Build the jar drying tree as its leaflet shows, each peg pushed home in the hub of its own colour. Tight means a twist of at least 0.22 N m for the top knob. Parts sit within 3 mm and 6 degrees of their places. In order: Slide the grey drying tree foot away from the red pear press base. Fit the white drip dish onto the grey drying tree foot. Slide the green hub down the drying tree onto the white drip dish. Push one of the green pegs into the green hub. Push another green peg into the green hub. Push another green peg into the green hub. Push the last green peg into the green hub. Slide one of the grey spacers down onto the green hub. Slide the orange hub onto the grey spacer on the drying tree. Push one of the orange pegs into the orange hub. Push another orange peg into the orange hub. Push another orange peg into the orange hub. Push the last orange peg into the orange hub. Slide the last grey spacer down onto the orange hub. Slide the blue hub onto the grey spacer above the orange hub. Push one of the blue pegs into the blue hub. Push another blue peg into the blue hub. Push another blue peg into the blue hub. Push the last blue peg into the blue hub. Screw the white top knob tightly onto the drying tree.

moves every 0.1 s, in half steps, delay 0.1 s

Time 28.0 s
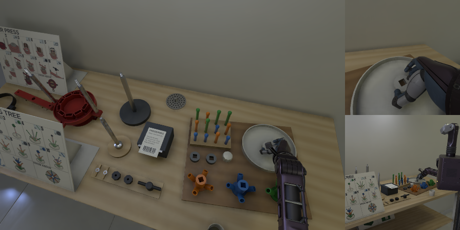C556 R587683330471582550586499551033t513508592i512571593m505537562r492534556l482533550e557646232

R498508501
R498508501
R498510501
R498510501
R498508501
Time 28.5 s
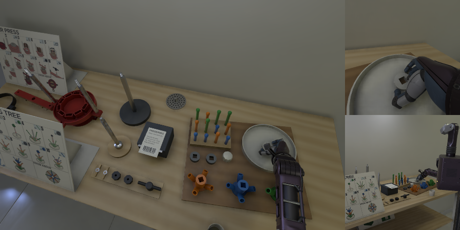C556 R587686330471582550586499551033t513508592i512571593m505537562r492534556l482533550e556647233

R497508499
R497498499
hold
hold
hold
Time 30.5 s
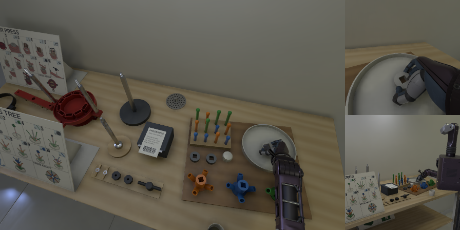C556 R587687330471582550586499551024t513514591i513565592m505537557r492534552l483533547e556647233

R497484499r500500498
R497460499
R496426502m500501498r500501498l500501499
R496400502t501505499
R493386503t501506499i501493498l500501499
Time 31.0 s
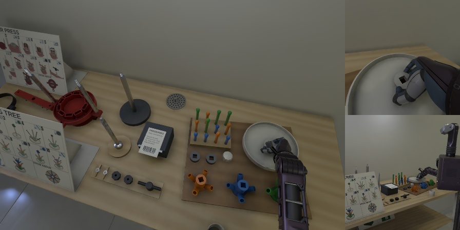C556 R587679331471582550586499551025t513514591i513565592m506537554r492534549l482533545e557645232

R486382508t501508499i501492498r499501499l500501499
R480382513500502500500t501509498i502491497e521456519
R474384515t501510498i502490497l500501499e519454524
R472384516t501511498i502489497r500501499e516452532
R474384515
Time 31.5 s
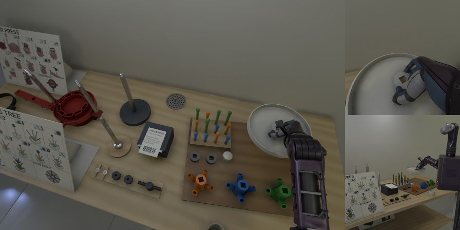C556 R584650333472582550587499550024t513514591i514565592m506538553r491535548l482535543e563635235

R476386515e513442536
R474388515e511438537
R476400515e507444536
R482424510e501462532
R488454507e499476522
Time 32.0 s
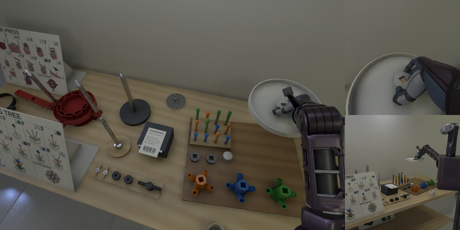C556 R578622337472582550587499550024t513514591i514565592m506538553r492536547l482535543e565621244

R494480502
hold
R499498498
R497498499
hold
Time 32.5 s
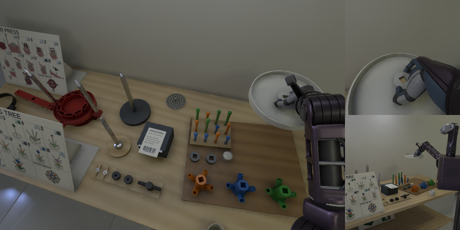C556 R577616337472582550587499550024t513514591i514565592m506538553r492536547l482535543e565618247

B504504503
B512512509
B521522515
B528530521
B535537527
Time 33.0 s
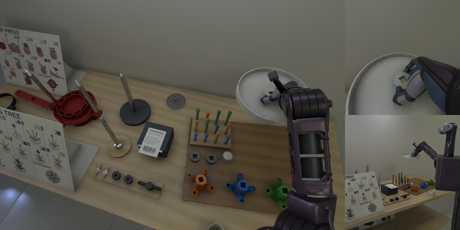C556 R565616343470582549585500553024t513514591i514565592m506538553r492536547l482535543e558618251

B540542531
B542546532
R497498499500502500500 B544548534
B545549534
R498498499 B543547533
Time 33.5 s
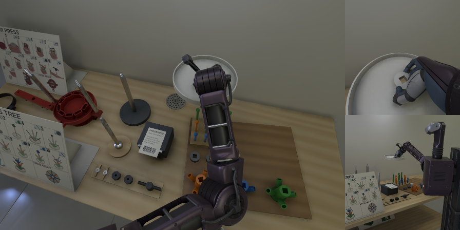C556 R514616362465582545579499562024t513514591i514565592m506538553r492536547l482535543e520618269

B540543531
B536538528
B530532523
B522524517
B514515511
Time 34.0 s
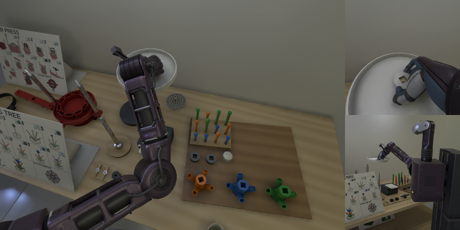C556 R469616374461582542572499569024t513514591i514565592m506538553r492536547l482535543e483618282

hold
hold
Rt503511497i501490497
hold
hold
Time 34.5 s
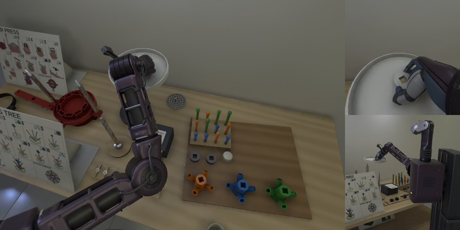C556 R464617375460582541571500570024t514514591i514565592m506538553r492536547l482535543e476618284

hold
hold
hold
R473496508
R446496518498500498500t499510497
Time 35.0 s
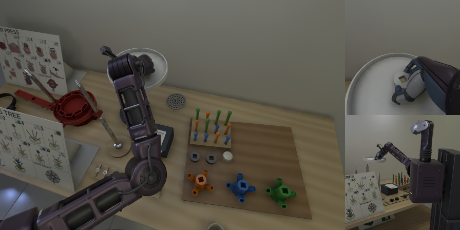C556 R464616375460582541571499570024t515514591i513565592m506538553r492536547l482535543e476618284

R419498528497502496500
R409504531495502497500
R430518522497500496500
R463530511
R488524502
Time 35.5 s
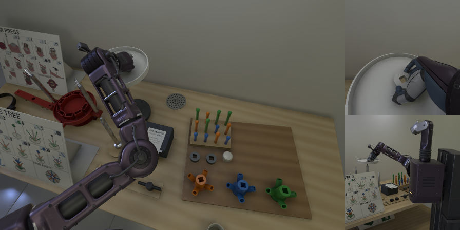C556 R446619381463584539572499570024t514515591i513565592m506538553r492536547l482535543e472612291

hold
hold
hold
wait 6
R498500498
R498506498
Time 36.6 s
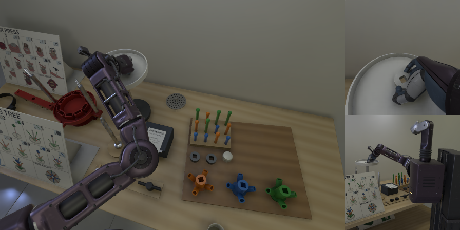C556 R445621381462584539571499570024t514515591i513565592m506538553r492536547l482535543e472612291

R497510496500502502500
R499510496
R500510498
R498510498
R498510498
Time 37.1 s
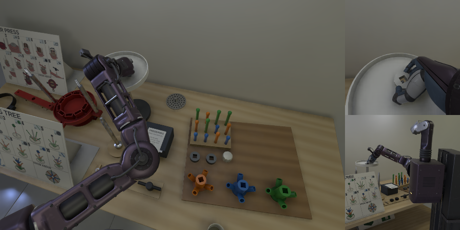C556 R445624381462583540572500569024t514515591i513565592m506538553r492536547l482535543e473613290

R498510498
R498510498
R498510498
R498510498
R498510498
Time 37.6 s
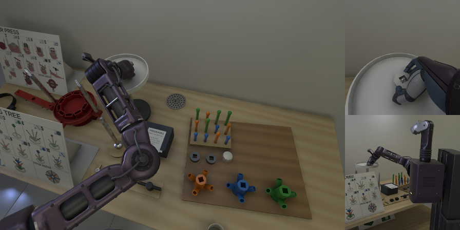C556 R445627381462583540572500569024t514515591i513565592m506538553r492536547l482535543e473614289

R500510498
R500510498e503498495
R500512498e503498495
R498510498e502500498
hold
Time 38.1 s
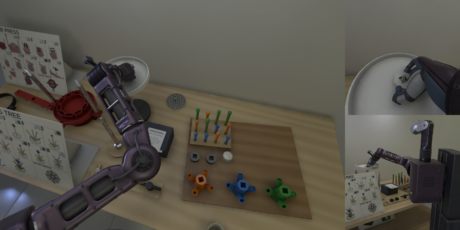C556 R445630381462583540572500569024t514515591i513565592m506538553r492536547l482535543e474614289

R498500498
hold
hold
R500516498
R500536498
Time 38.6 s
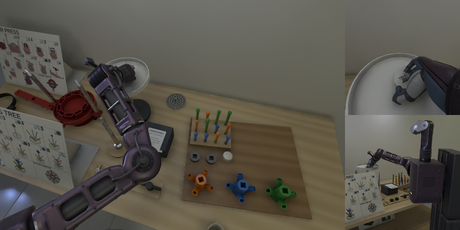C556 R445631381462583540572500569024t514515591i513565592m506538553r492536547l482535543e474615288

R500554498
R498562498
R498568498
R498570498
R498568498
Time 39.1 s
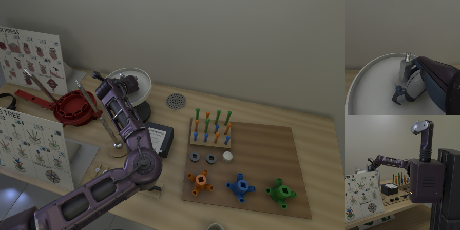C556 R445646381462583540572500569024t514515591i513565592m506538553r492536547l482535543e475618286

R500568498
R500568498
R500568498
R498568498
R498570498
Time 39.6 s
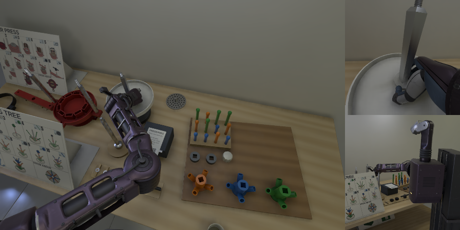C556 R445664381462583540572500569024t514515591i513565592m506538553r492536547l482535543e474620286

R500570498
R500566498
R498558498e486502518
R498548498e486502518
R498526498e491504509
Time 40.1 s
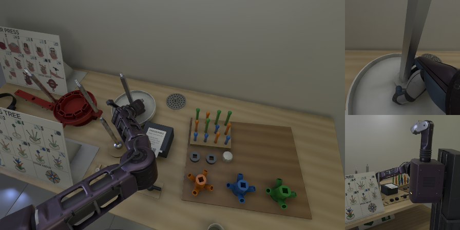C556 R445682381462583540572500569024t514515591i513565592m506538553r492536547l482535543e472622289

Re496504503
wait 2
Rt500505499i501494499
Rt499500500i500499500
Rt499498500i500502500
Rt499496500i499504500
hold
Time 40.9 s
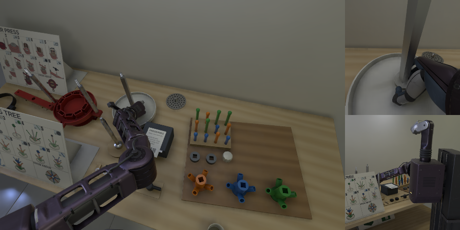C556 R445684381462583540572500569027t513513591i513567592m506538553r492536547l482535543e471623290

hold
Ri500502500
Rt500499500
R505490493t500496503i500505503m500500503r500499503l500499503
R514470484t501495504i500504504m500499507
R524446468500498500500t500498501i500500501m500498507l500499502
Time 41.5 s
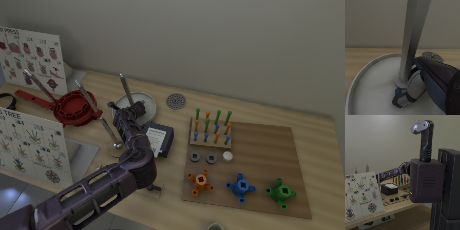C556 R445683381462583540572500569032t513509591i513571592m506538553r492536548l482535543e471622289

R534426453500494502500m499499506r500499505l501498503e540524426
R542418438501488504500i500497498e539548402
R546424423503482506500t500501499r500499504e531556391
R543432417505476505500l500500502e520550396
R541436417505474507500m500500501e509546406
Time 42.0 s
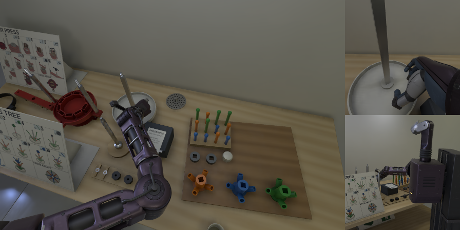C556 R454666368457582537567501575033t513507592i513570593m505536562r492534554l482532548e480629270

R534444427503476508500r500500501e499542423
R524460444503482506500e492536455
R513476466503488504500l500500501e492524475
R502490486500494502500e495512491
hold
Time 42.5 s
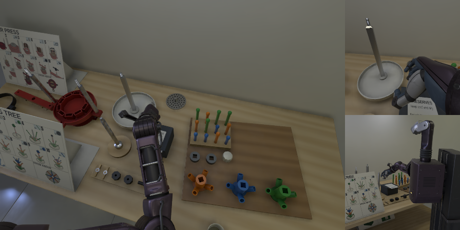C556 R463654352447579532553501585033t513508592i513570593m505536562r492534555l482532549e480638253

R496500501
hold
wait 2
R496500501
R496502503
hold
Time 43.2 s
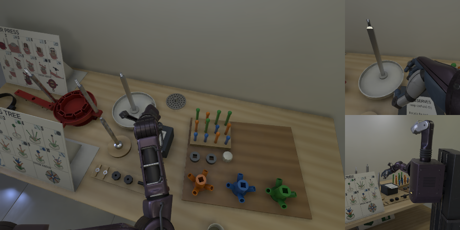C556 R463654351447579531552502585033t513508592i513570593m505536562r492534555l482532550e480639252

R496500501
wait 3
Rt500499503i500503504m500500504
Rt501494509i502509510m499503518
Rt502488511i504515511m499521535
Rt500484508i504514507m500541537
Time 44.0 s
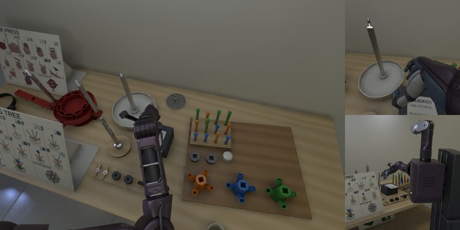C556 R463654352447579531552502585036t513506595i513574597m504536568r492534555l482532550e480639253

Rt499487503i505506503m501549524
Ri504503500
Rm501518501
hold
hold
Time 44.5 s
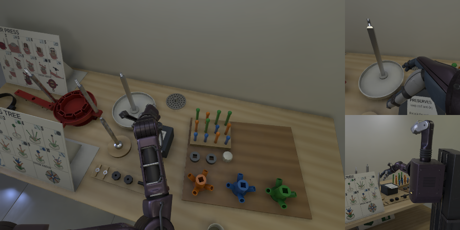C556 R463654351447579531552502585080t513490603i520588604m505587605r492534555l482532550e480639253

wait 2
B500499497
B499497490
B498494478
B496490466
B495487455
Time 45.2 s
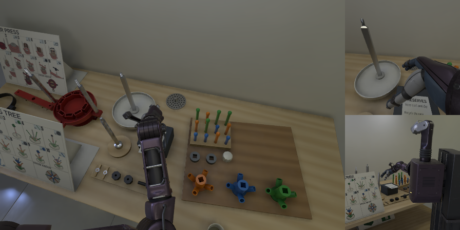C556 R468654350448579533555502584080t513489603i520589604m505589606r492534555l482532550e483639251

B494484446
B493482438
B493480431
B492479426
B491478421
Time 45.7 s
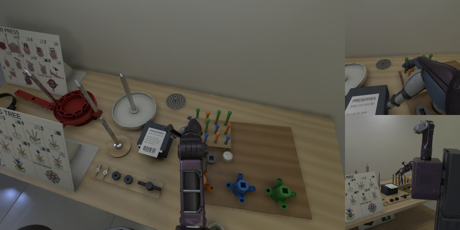C556 R506654334456579543571502570080t513489603i520589604m505589606r492534555l482532550e499639234

B491478420
B491478422
B491478424
B492479426
B493481432
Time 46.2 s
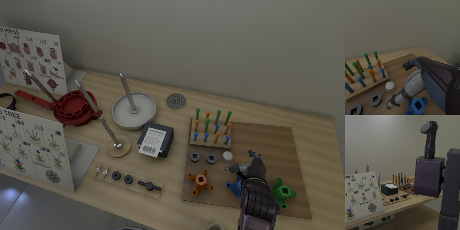C556 R551654300470579554588502547080t513489603i520589604m505589606r492534555l482532550e516639205

B493483440
B494485450
B496488459
B497492470
B498495482
